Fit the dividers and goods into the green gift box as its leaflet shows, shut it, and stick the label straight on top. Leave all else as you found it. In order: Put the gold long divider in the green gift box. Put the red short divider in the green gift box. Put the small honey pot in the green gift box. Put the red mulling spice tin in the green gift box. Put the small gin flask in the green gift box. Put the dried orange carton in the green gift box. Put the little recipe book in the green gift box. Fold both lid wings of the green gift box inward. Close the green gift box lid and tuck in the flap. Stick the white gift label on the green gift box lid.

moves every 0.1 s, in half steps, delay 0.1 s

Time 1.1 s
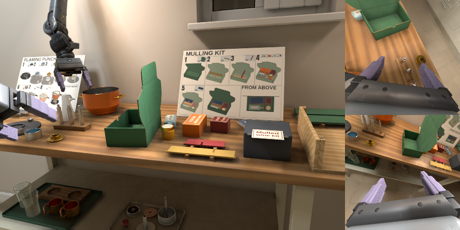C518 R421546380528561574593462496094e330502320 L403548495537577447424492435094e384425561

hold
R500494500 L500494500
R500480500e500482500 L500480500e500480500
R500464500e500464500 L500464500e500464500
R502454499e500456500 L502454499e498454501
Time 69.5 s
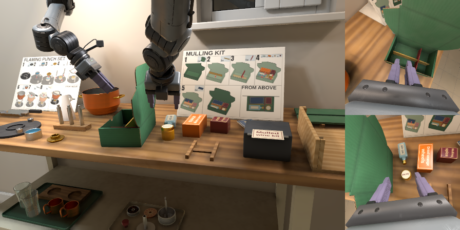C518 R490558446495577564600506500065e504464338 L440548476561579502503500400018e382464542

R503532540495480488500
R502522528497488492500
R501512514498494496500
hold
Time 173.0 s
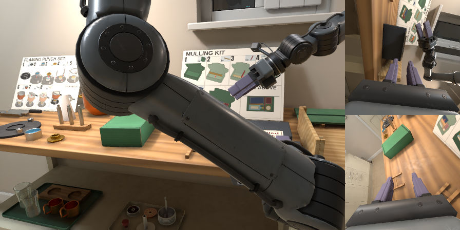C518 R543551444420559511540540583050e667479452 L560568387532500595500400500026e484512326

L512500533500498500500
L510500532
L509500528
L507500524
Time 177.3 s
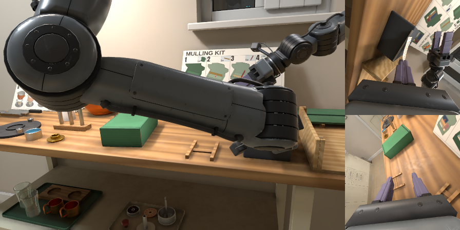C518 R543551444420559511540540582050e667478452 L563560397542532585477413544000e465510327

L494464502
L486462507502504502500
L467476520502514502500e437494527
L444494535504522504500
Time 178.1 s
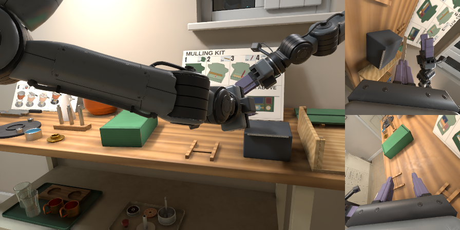C518 R543551444420559511540540583050e667479452 L541553410562532571496410544000e431500342

L410504550504534506500
L410502550506536506500
L408504551508536506500
L408504551506534506500
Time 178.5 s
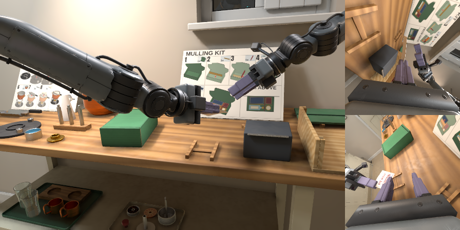C518 R543551444420559511540540583050e667479452 L521554421577532554512408538000e415485353

L410504550506534504500
L410504550508536504500
L408504551508536506500
L406504551508534506500
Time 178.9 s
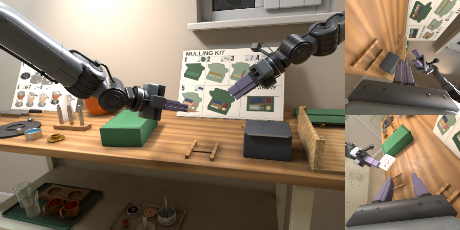C518 R543551444420559511540539582050e667479452 L501555432588533534524407528000e409476362

L408504551508534504500
L410504550508536502500e496494578
L408504551510536502500
L408506551510536502500
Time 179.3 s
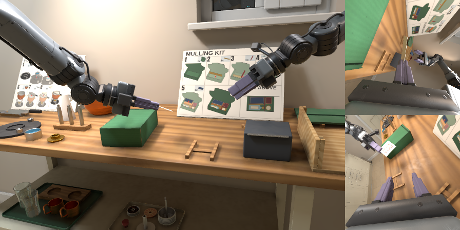C518 R543551444420559511540539583050e667479452 L479556443593534513532406514000e407475378

L412506546508536502500
L416504546510534500500
L424504542508530500500
L436506535506526502500
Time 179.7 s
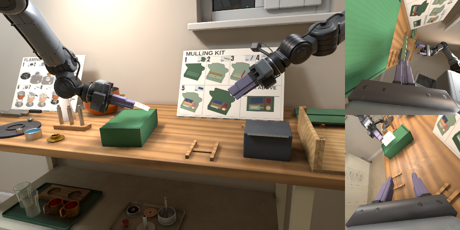C518 R543551444420559511540539583050e667479452 L460556453594533492533406501000e414471407

L453506526506520502500
L469504518506514502500
L484504507
L496504500500504500500
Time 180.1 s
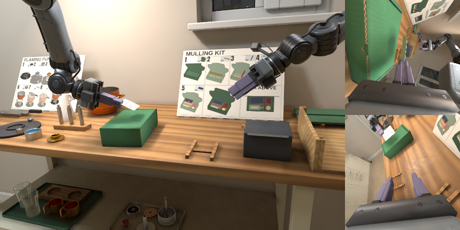C518 R543551444420559511540540582050e667479452 L452556457593534484534406494000e421469420

hold
hold
hold
hold
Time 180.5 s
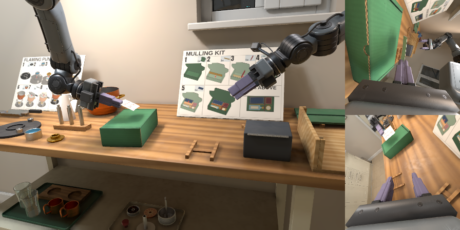C518 R543551444420559511540540582050e667479452 L452557457592534483534406494000e422469421

L502502500
L502504498
hold
hold
hold
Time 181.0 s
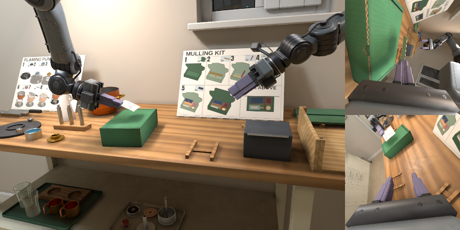C518 R543551444420559511540540583050e667479452 L453557457592534483534406494000e422469421

L500514502
L500526502
L502532500500500502500
L500532500502500506500
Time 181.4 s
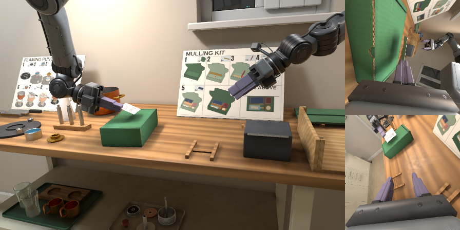C518 R543551444420559511540540582050e667479452 L453562457592535483534406494000e425473422

L498526500503500514500
L500516500505500524500
L500508500505500528500
L500506500505500530500
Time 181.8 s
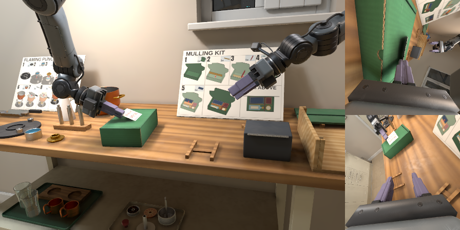C518 R543551444420559511540540583050e667479452 L453566457586549484548413491000e421470419

L502508500505500530500
L500506500505500530500
L500504500505500530500
L500504502505500530500
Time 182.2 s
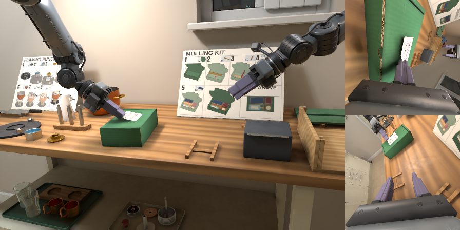C518 R543551444420559511540540583050e667479452 L453567457572568487567426488000e414465410

L500504500505500528500
L500504500505500528500
L500502500505500530500
L502502500505500530500
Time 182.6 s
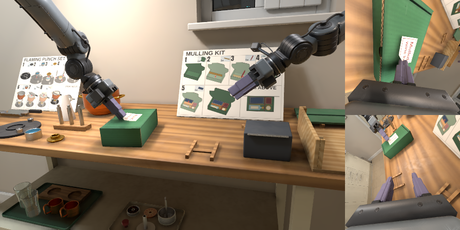C518 R543551444420559511540540583050e667479452 L453568457556583490581444485000e410462406

L502502500505500530500
L502502500505500528500
L502502500503500522500
L502502500503500516512
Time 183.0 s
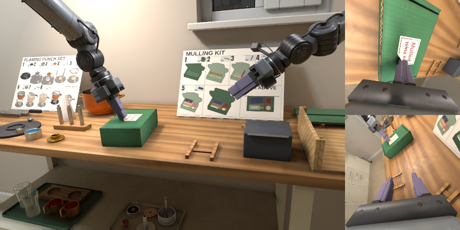C518 R543551444420559511540540583050e667479452 L453568457537593493591462484000e409459405

L500504500502500510500
L500504500
hold
hold
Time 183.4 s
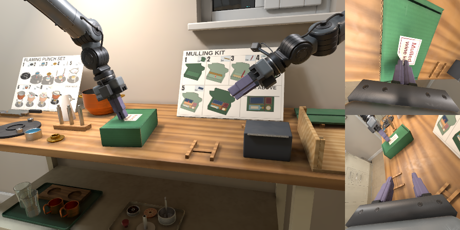C518 R543551444420559511540540583050e667479452 L453569457533594494593467483012e409459405

hold
hold
hold
L500498500
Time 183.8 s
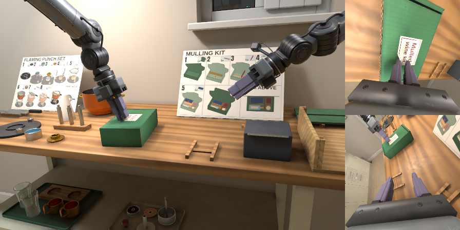C518 R543551444420559511540540582050e667479452 L453569457533594494593466483012e409459405

L496488500
L492476502
L490472502
L492476500
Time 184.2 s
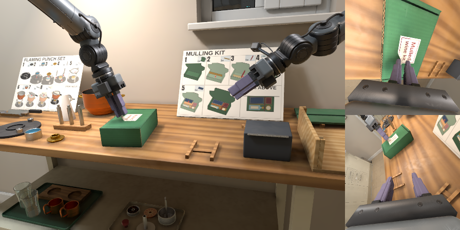C518 R543551444420559511540540583050e667479452 L452565457533594494593466483012e408457404

hold
hold
L500500500
hold
hold
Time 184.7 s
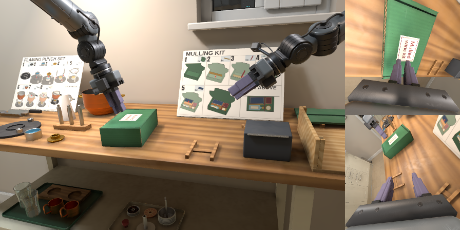C518 R543551444420559511540540583050e667479452 L451563457533594494593466483012e408456403

hold
hold
L500500502
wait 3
L504504504500500508500
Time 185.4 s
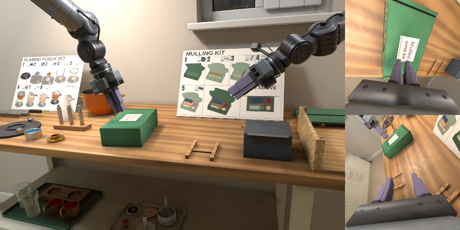C518 R543551444420559511540540583050e667479452 L451563458533594494593466483012e408456403

L510508508503500518500
L517512511505500526500
L519514511506500532500
L519512511506500532500
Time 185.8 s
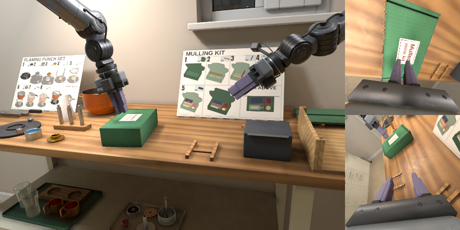C518 R543551444420559511540540582050e667479452 L454565459519598496597481483012e411457409

L517510511505500528500
L512514507503500520500
L508518504502500510500
L502518502500500504500
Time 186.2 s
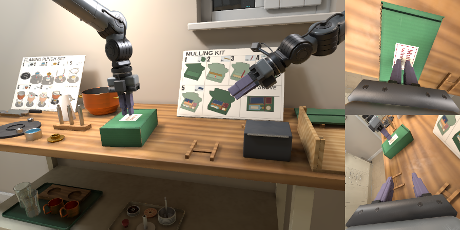C518 R543551444420559511540539583050e667479452 L457568461501600500598499482012e415459416

L498518500500500502500
hold
hold
L500490502
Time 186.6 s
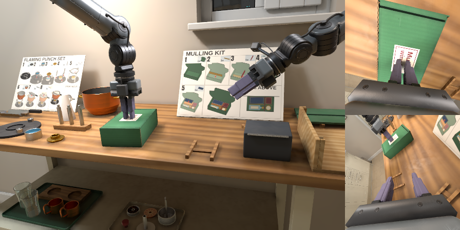C518 R543551444420559511540540583050e667479452 L457571462500600500598500482012e416460417

L502478506
L505480522
L506492532
L505504528
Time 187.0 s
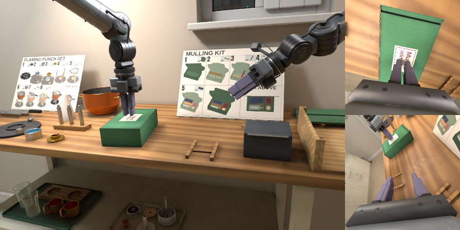C518 R543551444420559511540540582050e667479452 L458567465500600500598500482012e417459419

L503512516
L500518506
L500518502
L500510500
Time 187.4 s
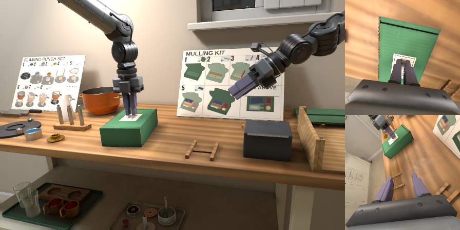C518 R543551444420559511540540582050e667479452 L458570468500600500598500482012e419461421

L500500498500500500538
L500486498
L500468500
L496450502
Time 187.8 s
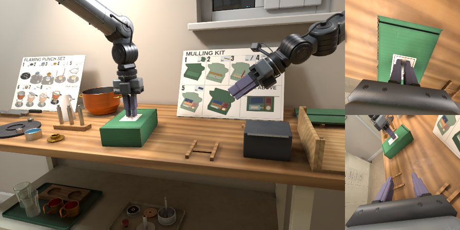C518 R543551444420559511540540582050e667479452 L458569468500600500598500482012e418459420

L492436502e486460493
L474428505e479452483
L458426508e479452479
L456436506e481462477
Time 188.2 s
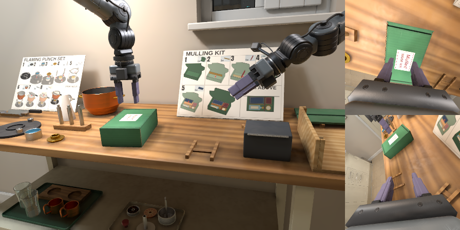C518 R543551444420559511540540583050e667478452 L454554469500600500598500482050e414449417

L462446506
L472460505
L480474505
L490486502
